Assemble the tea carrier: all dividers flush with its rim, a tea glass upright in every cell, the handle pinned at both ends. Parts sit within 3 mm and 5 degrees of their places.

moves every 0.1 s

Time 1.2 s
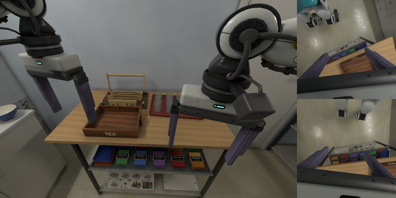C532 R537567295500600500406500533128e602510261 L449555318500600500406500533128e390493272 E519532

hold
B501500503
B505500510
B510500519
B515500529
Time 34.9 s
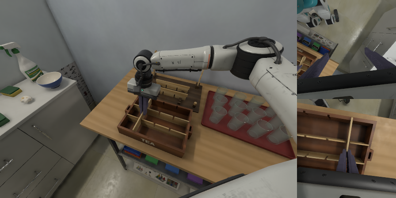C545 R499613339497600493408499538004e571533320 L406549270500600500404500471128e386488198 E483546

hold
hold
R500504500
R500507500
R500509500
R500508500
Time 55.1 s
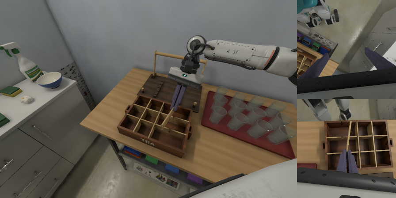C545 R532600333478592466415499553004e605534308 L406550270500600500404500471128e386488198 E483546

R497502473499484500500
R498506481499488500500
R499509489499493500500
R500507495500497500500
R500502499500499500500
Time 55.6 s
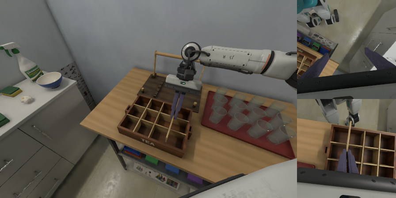C545 R532603325484591462408500538004e605535309 L406550270500600500404500471128e386488198 E483546

R500500500
hold
R499501500
R499509500
R500517500
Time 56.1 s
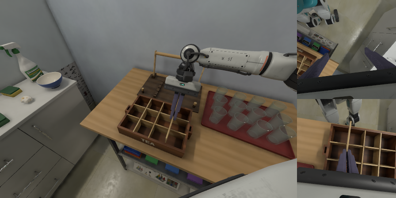C545 R531606325484591462408500538004e604536309 L406550270500600500404500471128e386488198 E483546

R500519500e500503500
R501517500
R500511500
R500506500
R498503501
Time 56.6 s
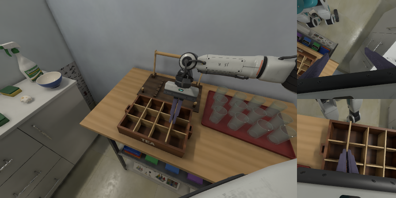C545 R532612325484591462408500538004e604537309 L406549270500600500404500471128e386488198 E483546

R496502502
R498502501
R500502500
R500502500
R500501500
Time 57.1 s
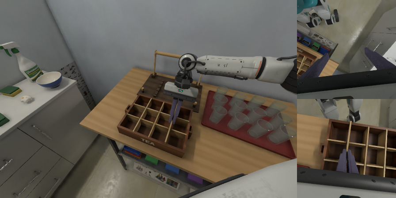C545 R531613325484591462408500538004e603538309 L406549270500600500404500471128e386488198 E483546

hold
hold
R500504500
R500508500
R500509500
R500508500
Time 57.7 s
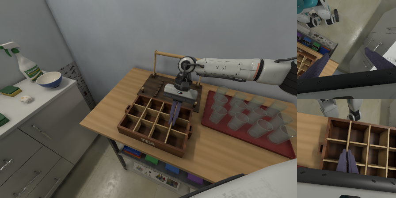C545 R531615325484591462408500538004e603539309 L406549270500600500404500471128e386488198 E483546

R500505500
R500502500
hold
hold
R500500500500500500516
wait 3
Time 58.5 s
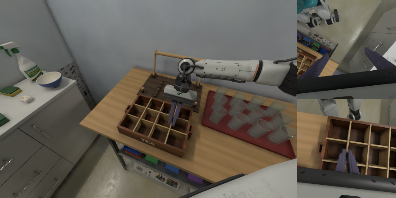C545 R531617325484591462408500538018e603539310 L406549270500600500404500471128e386488198 E483546

hold
hold
R501493500
R501479500
R511472502502502499540
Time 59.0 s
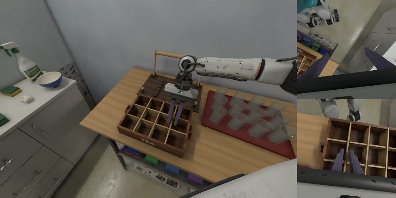C545 R532613325484591462408500538020e604538309 L406549270500600500404500471128e386488198 E483546

R529474506505506497540
R543480509508509495540
R550486510509510494540
R553490511509510493540e530490471
R554491511509510493525
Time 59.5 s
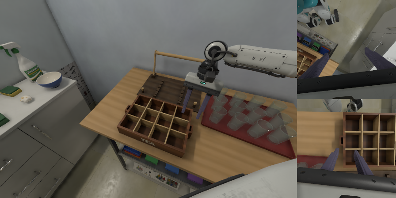C545 R554603330488597478415501553061e620532296 L406549270500600500404500471128e386488198 E483546

R554491511509510493500
R555491511509510493500
R552491511509510494500
R546491510508509494500
R536497507506507495500
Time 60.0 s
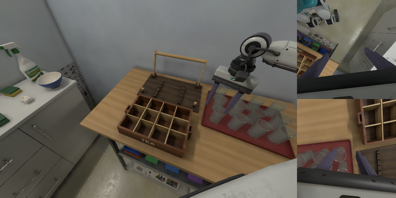C545 R582598336497600497426500568067e632532280 L406550270500600500404500471128e386488198 E483546

R523507504504504497500
R511510502502502498500
R503505501
hold
R500500500
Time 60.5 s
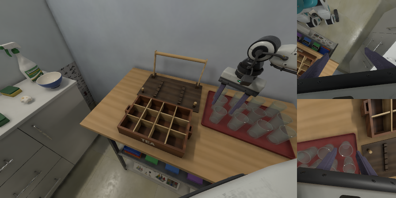C545 R589600337500600500429500571067e634533276 L406549270500600500404500471128e386488198 E483546

hold
R500506500
R501517499
R502524499
R501524500
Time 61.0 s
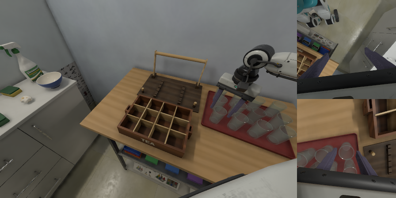C545 R589606336500600500429500571067e634533276 L406549270500600500404500471128e386488198 E483546

R500517500
R500508500
R500501500500500500500
hold
R500499500500500500482
hold
R500500500
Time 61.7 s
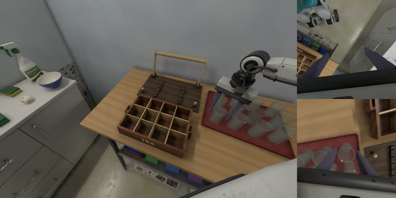C545 R589611336500600500429500571067e634534276 L406549270500600500404500471128e386488198 E483546

hold
hold
hold
R500492500
R500479500500500500495
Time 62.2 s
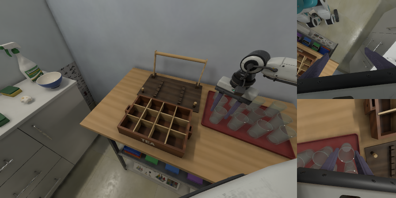C545 R589610336500600500429500571054e634534276 L406549270500600500404500471128e386488198 E483546

R499464500
R499452500
R493449502500501500500
R482454505500502500500
R467467508499504500500e484488527
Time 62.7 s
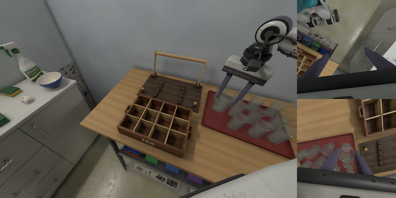C545 R586586337500600500430499572054e632531279 L406549270500600500404500471128e386488198 E483546

R454485511499506500500e478486534
R448497513500506500500e474490536
R446501513501506500500
R446501513501507500500
R446501513500507501500
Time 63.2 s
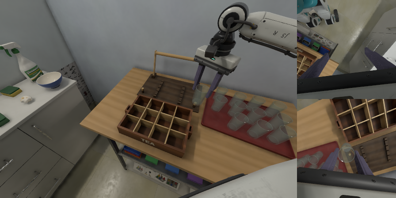C545 R558583344501600500440501580054e617526299 L406549270500600500404500471128e386488198 E483546

R446501513500506501500
R446501513501506501500
R446501513501506500500e456493525
R446501513500506500500e454494522
R446501513501507501500e452495519
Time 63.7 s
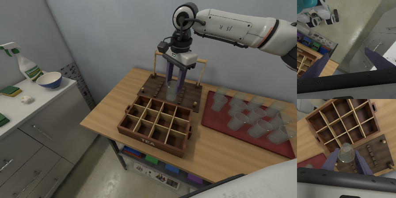C545 R529583351501600499449501586054e593523314 L406550270500600500404500471128e386488198 E483546

R446501513501507501500
R448501512501506501500
R451501511501506500500
R459501510501505500500
R470500508501503501500
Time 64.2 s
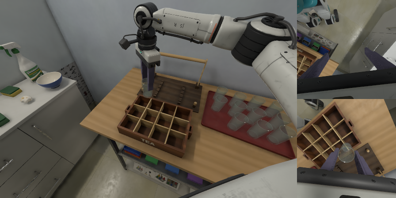C545 R502584357501600500460501592054e566522320 L406550270500600500404500471128e386488198 E483546

R482500505500502501500
hold
R499500501
hold
hold
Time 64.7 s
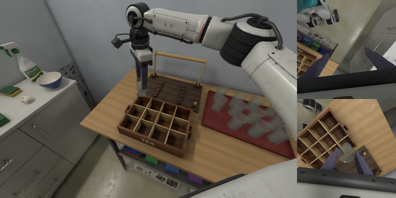C545 R497584359500600500462500592054e561523320 L406550270500600500404500471128e386488198 E483546

R500511500
R500525500
R501536501
R501539501
R501537500
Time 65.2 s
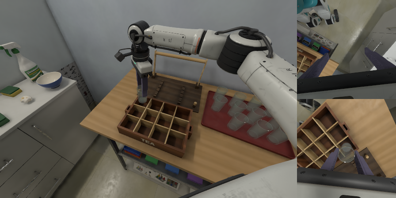C545 R497598359500600499462501592054e561529320 L406550270500600500404500471128e386488198 E483546

R501532500501500500500
R500524500
R500516500500500500512
R499508500
hold
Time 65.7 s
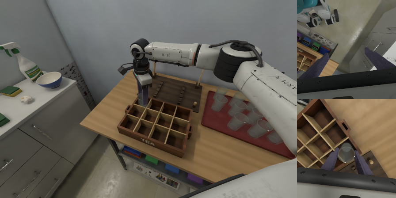C545 R497610359500600500462500592054e561535321 L406550270500600500404500471128e386488198 E483546

R500500500
hold
hold
R501487500
R504474500500501500500
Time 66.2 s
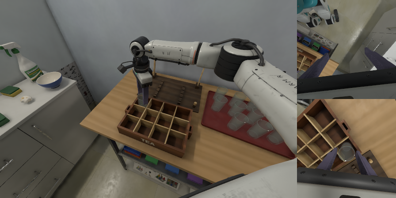C545 R497606359500600500462500592066e561534320 L406550270500600500404500471128e386488197 E483546

R518471499500504500503
R534478498500508500500
R546487499500510500500
R552495499500511500500
R553499498499512500500
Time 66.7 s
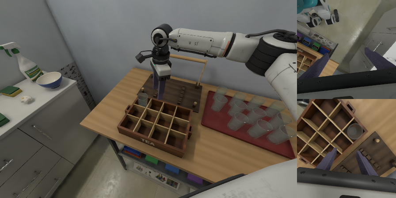C545 R519598359500600501478499598069e580529319 L406550270500600500404500471128e386488198 E483546

R553499498499512500500
R553499499500511499500e542497484
R553499499500511499500e538497483
R552500498499512500500e535499482
R552499498499512500500
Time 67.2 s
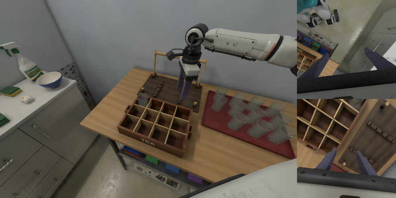C545 R548598358499600500500500600069e603529310 L406550270500600500404500471128e386488198 E483546

R553499498500511500500
R553499498500511499500
R553499498499512499500
R553499499499512500500
R553500499500511500500
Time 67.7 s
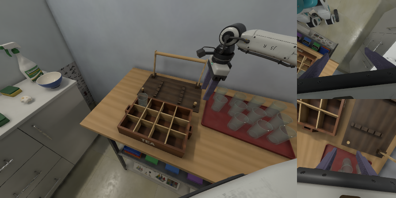C545 R577597357499600500522500598069e620530297 L406549270500600500404500471128e386488198 E483546

R552500498500511499500
R548499498500511499500
R542500499500509500500
R529506499500506500500
R516512500500504499500
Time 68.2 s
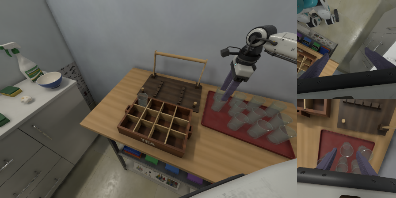C545 R598599356499600500537500593069e628532287 L406549270500600500404500471128e386488198 E483546

R506509500
hold
R500500500
hold
R500502500
R499512500
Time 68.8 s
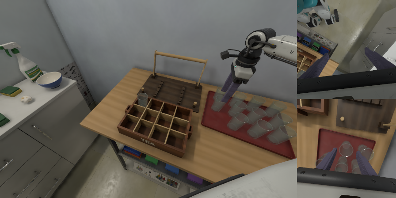C545 R599600356500600500538500592069e628532286 L406549270500600500404500471128e386488198 E483546

R499522499
R500524500
R500521500
R500512500
R500504500
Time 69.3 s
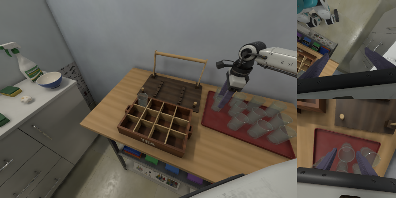C545 R599611356500600500538500592069e628534287 L406549270500600500404500471128e386488198 E483546

hold
R500500500500500500481
hold
hold
hold
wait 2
